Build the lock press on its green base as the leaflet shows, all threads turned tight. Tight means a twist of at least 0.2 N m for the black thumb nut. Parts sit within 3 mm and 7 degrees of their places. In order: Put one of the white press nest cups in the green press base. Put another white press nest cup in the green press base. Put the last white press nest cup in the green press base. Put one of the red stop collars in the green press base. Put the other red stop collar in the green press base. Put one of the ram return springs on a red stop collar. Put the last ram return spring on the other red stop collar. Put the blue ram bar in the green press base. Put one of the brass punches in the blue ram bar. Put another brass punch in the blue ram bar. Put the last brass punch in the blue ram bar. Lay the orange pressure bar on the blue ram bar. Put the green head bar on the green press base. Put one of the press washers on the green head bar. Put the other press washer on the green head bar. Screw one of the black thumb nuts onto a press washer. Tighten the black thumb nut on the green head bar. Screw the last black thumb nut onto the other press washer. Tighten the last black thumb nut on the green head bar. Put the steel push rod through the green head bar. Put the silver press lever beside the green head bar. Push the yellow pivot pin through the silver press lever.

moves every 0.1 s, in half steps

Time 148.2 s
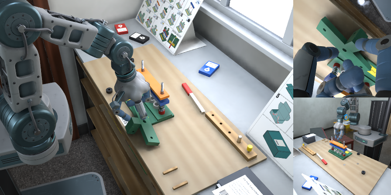C541 R489680436521597507467500594019t500477657i547500657m500515659r523500598e427576397

hold
R504500496499500501500
hold
hold
Rt500491500m500506500
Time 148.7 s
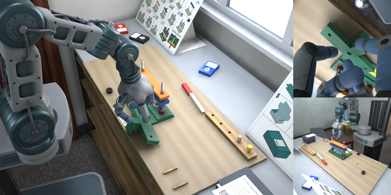C541 R491680434519598506467500594020t500476658i547500657m500515659r523500598e428577397

hold
hold
Rt500498500m500506500
Rm500506500
Rm500506499
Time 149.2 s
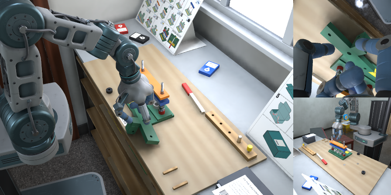C541 R491680434519598506467500594037t500467658i547500657m500523659r523500598e428577397

Rm500506499
Rm500506499
Rm500505499
Rm500504499
hold
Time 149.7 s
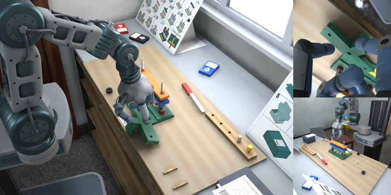C541 R491680434519598506467500594045t500467658i547500657m500531658r523500598e428577397

hold
R487502505501500499500
R474506511501502496500
R465508514503502494500
R463512517503502494500
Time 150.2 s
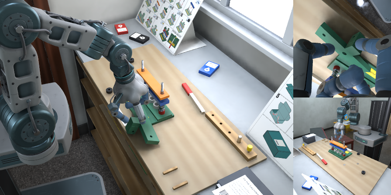C541 R486681436521597507468500595046t500467658i547500657m500532657r523500598e425576396

R469520513503502494500
R478530509
R487540505
R494544503500500500500e517508526
R500544500e518510527
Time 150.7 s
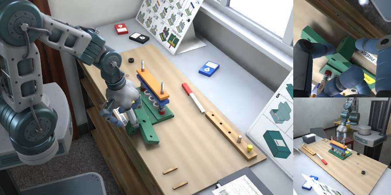C541 R482690438524597508469500595046t500467658i547500657m500532657r523500598e426577399

R500544500
R500538500
R500528500
R499514499
hold
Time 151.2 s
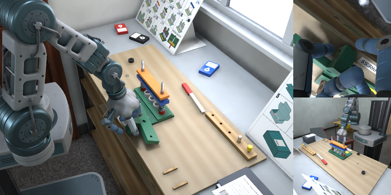C541 R481698438524597508469500595046t500467658i547500657m500532657r523500598e431579404

hold
hold
Rt500508502m500495501
Rt500509502m500491499
Rt500510500m500491498
Rt500514497m500489497
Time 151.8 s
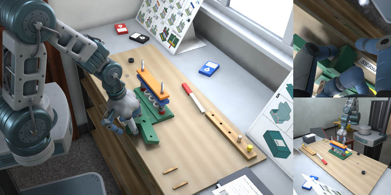C541 R481698438524597508469500595030t500476659i547500657m500526657r523500598e431579404

Rt500515496m500490497
Rt500515496m500490497
Rt500516494m500488496
Rm500487495
Rt500513494m500486494
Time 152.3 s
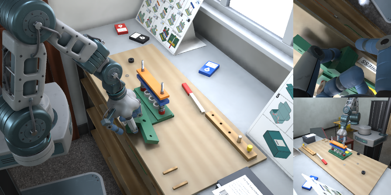C541 R482698438524597508469500595025t500482659i547500657m500527658r523500598e431579404

hold
hold
R501494501
R504488504
R509482505
R509482505
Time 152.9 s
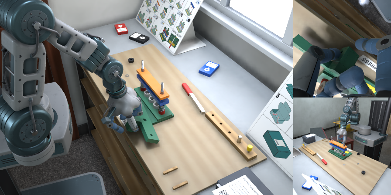C541 R482696439524597508469500595025t500483659i547500657m500527658r523500598e431578403

R507482504
R506484503
R504488501
hold
hold
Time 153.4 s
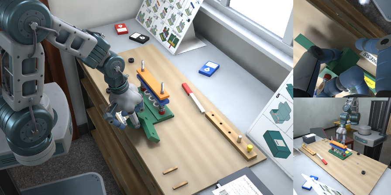C541 R483693439524597508469500595025t500483659i547500657m500528658r523500598e430578402

hold
hold
R504494501
R509488502
R512484505
R512486505
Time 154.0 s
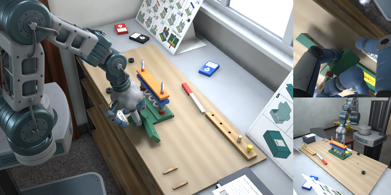C541 R485691440524597508469500595025t500483659i547500657m500528658r523500598e430578402

R514486505
R514486505
R514488505
R514488505
R514488505
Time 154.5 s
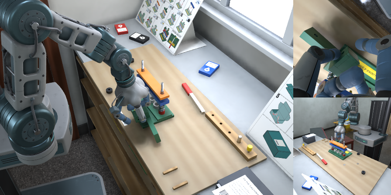C541 R489688441524597508469500595025t500483659i547500657m500528658r523500598e431578402

R514488505
R512486505
R507484504
R504484501
R503484500
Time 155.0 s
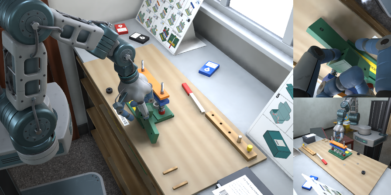C541 R491685442524597508469500595025t500483659i547500657m500528658r523500598e431577401

R500486500
R500486500
hold
hold
hold
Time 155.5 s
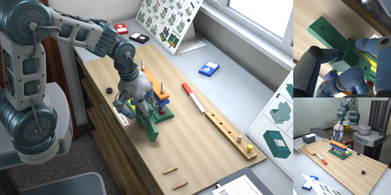C541 R491683442524597508469500595025t500483659i547500657m500528658r523500598e430577401

hold
hold
R506498487
R514496472499500504500
R521496462499500507500
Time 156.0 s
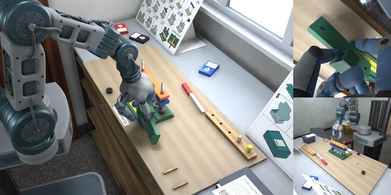C541 R493683438522597508469500595025t500483659i547500657m500528658r523500598e430577400

R524498459498500509500
R524498456498500509500
R523496454496500507500
R525496455496500507500
R525498455498500509500
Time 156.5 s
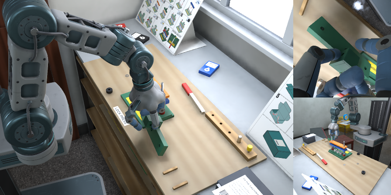C541 R499683426515599505469500595025t500483659i547500657m500528658r523500598e435578399

R526498456498502509500
R528496458496502507500
R532498465496500507500
R538500470498500509500
R544500478498500509500
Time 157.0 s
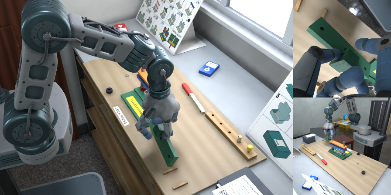C541 R508683417507600503469500595025t500483659i547500657m500528658r523500598e443580398

R546500485498500509500
R545502495496500507500e550524510
R542506498497500506500
R536508503497500503500
R531510507499500501500
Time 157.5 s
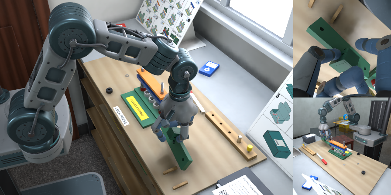C541 R518685416501600500469500595025t500483659i547500657m500528658r523500598e455585400

R527510509499500501500
R524510509499500501500
R523508507499500504500
R522504509499500504500
R519504506497500506500
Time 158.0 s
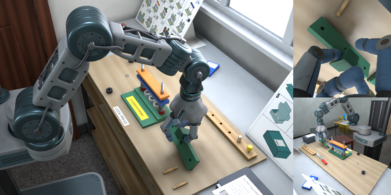C541 R525687418498600499469500595025t500484659i547500657m500528659r523500598e463589403

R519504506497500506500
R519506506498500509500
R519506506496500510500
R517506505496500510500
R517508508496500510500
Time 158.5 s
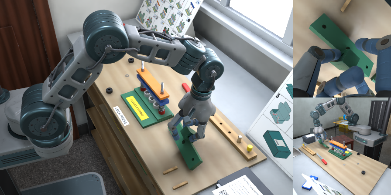C541 R529689419489599496469500595025t500484659i547500657m500528659r523500598e471593407

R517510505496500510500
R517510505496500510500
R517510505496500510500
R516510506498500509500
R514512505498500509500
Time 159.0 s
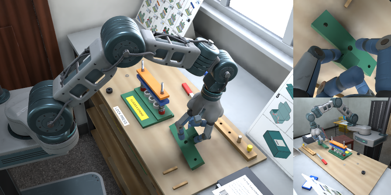C541 R533691421480598494469500595025t500484659i547500657m500529659r523500598e481599411

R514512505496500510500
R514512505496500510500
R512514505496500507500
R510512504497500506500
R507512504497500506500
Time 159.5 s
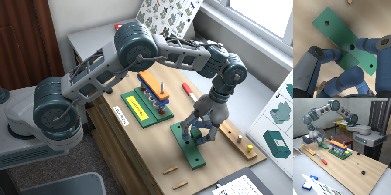C541 R536695422472596491469500595025t500484659i547500657m500529659r523500598e488605415

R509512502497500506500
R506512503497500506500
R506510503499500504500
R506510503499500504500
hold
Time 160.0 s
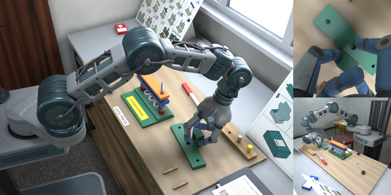C541 R538697422468594490469500595025t500484659i547500657m500529659r523500598e493610418

hold
hold
Rt500496499i504500500m500507500r499500507
Rt500492498
Rm500505499r499500507
R500502500t500492498m500507500r500500506
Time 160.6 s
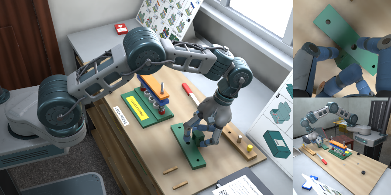C541 R538698422468594490469500595038t500477657i551500657m500534658r523500605e493610418

Rt500489499m500507499r500500505
Rt500487501m500508500r500500505
Rt500484502m500508500
Rt500483502m500509500
Rt500485500m500509499r500500501
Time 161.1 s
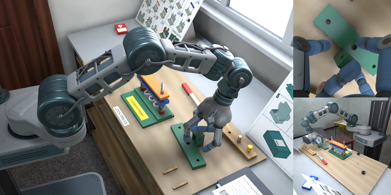C541 R538698422468594490469500595073t500454658i551500657m500546658r523500611e493611418

Rt500491500
hold
hold
hold
R500484500
R499468499
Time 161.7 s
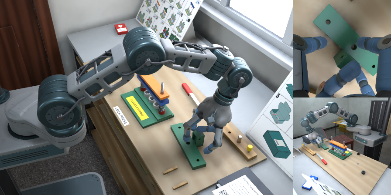C541 R538697422468594490469500595084t500448658i551500657m500551657r523500611e493610419

R489450498502506491500e463466475
R479442497505512480500e436444455
R469444493507516474500
R467456497509516473500
R475472501506512478500
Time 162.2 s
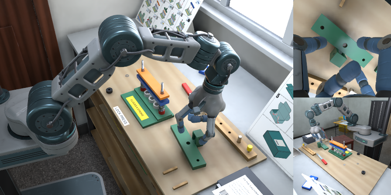C541 R533684422483598496478501598084t500448658i551500657m500551657r523500611e477597410

R482480499505508486500
R492490500
R497496500501502499500
hold
hold
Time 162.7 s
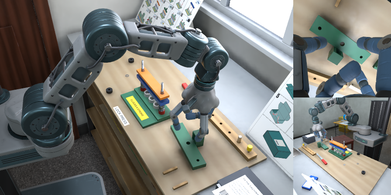C541 R531682422490599498482500598084t500448658i551500657m500551657r523500611e471593407

R500502500500502500500i501500501m500501501r462500537
R500504500500504500500r426500546
R499504499500506500500i501500500
R497504497501510499500
R497506497500514497500r481500503
